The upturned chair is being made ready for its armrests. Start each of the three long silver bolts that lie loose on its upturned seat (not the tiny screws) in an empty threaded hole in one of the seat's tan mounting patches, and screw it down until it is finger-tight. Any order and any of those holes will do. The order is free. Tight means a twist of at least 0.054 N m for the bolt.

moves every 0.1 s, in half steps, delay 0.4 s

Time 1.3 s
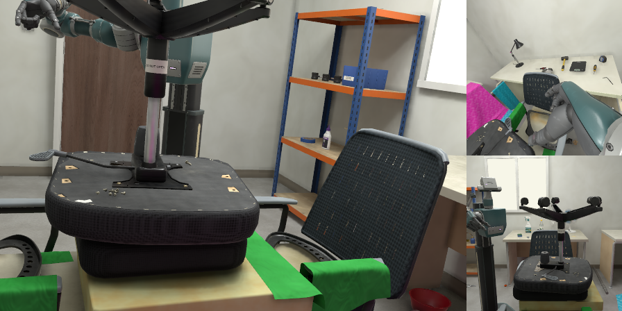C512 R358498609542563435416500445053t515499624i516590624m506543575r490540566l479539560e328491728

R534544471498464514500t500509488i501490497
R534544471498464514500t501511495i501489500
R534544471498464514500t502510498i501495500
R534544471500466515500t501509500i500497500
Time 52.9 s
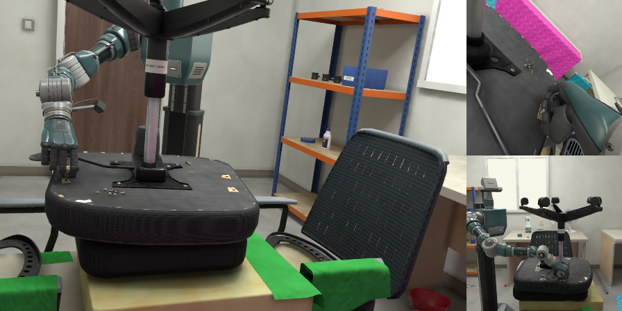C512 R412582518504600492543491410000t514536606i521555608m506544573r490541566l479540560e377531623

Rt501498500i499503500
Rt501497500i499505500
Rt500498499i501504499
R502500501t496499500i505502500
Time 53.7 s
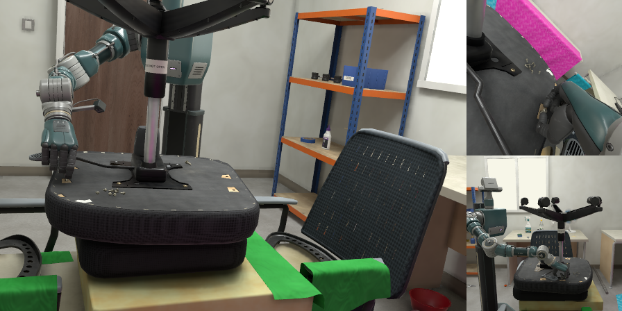C512 R412582518504600492543491410005t516533606i521561608m506544573r490541566l479540560e377531623

Rt503506500i497494499
Rt505506499i496494499
Rt504504499
Rt504502499
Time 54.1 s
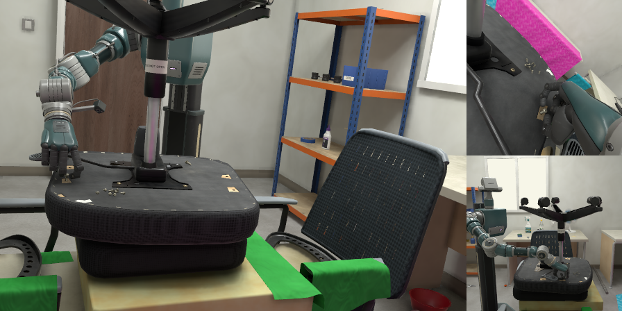C512 R412582518504600492543491410000t508536606i527555607m506544573r490541566l479540560e377531623

Ri498498498
Rt505502498i497498498
Rt506502498
Ri497498498
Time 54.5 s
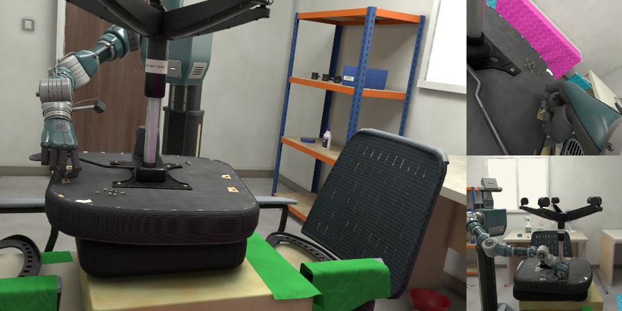C512 R412582518504600492543491410000t511538606i524553608m506544573r490541566l479540560e377531623

Rt505503498i497498498
Rt505503498
hold
Rt502499500i500502500
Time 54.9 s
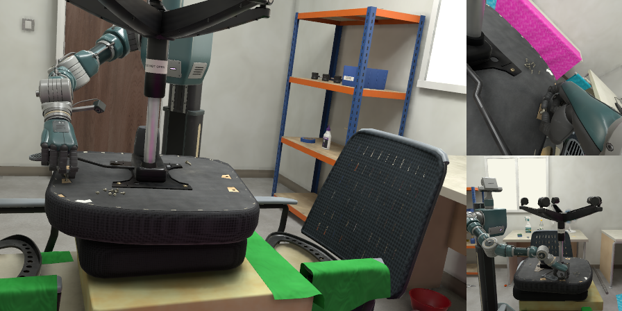C512 R412582518504600492543491410000t514536606i521555608m506544573r490541566l479540560e377531623

Rt501498500i499505500
Rt501497500i500505500
Rt497498500i502503500
Rt493500500i507499500
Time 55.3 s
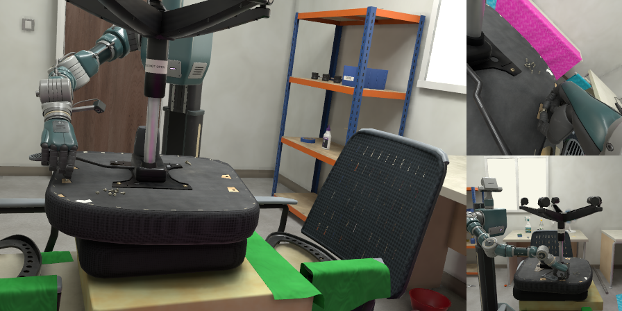C512 R412582518504600492543491410000t518535606i519556608m506544573r490541566l479540560e377531623

Rt490502500i509497500
Rt492503500i506496500
Rt497503500i502495500
Rt502505499i498494499
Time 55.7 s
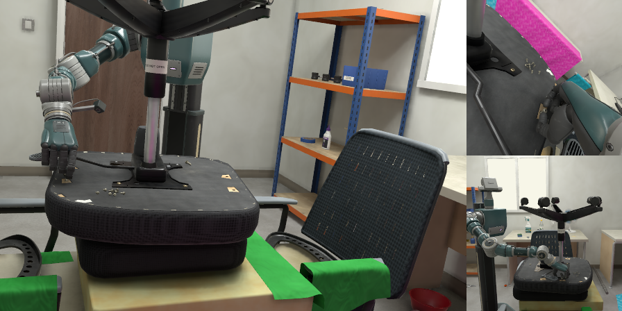C512 R412582518504600492543491410005t515533606i521561608m506544573r490541566l479540560e377531623

Rt504506499i496493498
Rt505504499
Ri498498499
Rt504502499i498498499
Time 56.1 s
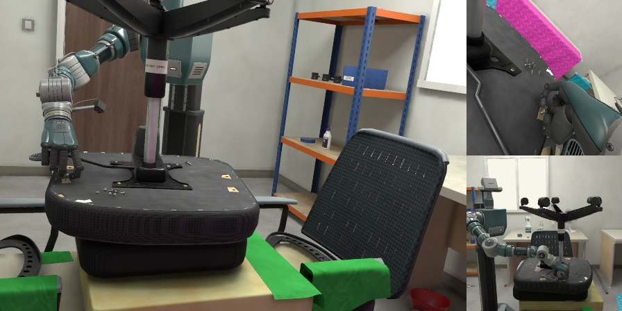C512 R412582518504600492543491410000t509536606i527555608m506544573r490541566l479540560e377531623

Rt504502499i497498499
Rt505502498i497498498
Rt506502498i497498498
Ri497498498
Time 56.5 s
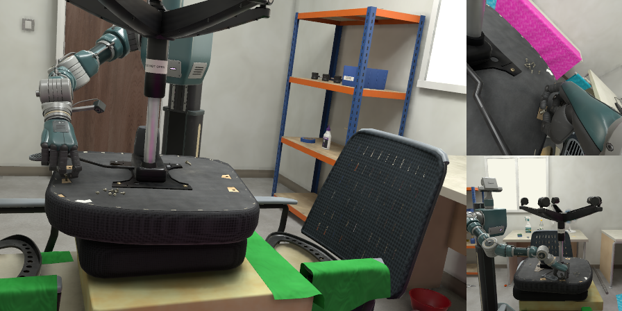C512 R412582518504600492543491410000t511537606i524553608m506544573r490541566l479540560e377531623

Rt505503498
hold
Rt502499500i499501500
Rt502498500i499504500
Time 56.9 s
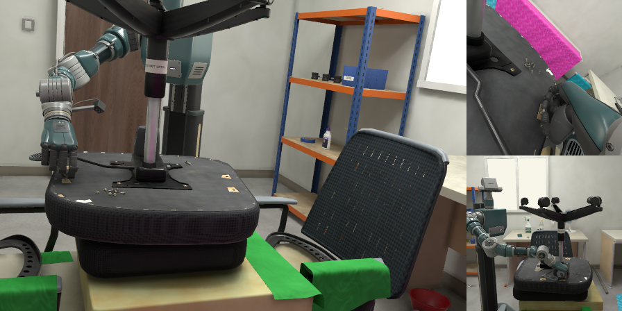C512 R412582518504600492543491410000t516536606i520555608m506544573r490541566l479540560e377531623

Rt501497500i499505500
Rt499498500i501504500
Rt494500500i505501500
Rt491501500i508498500
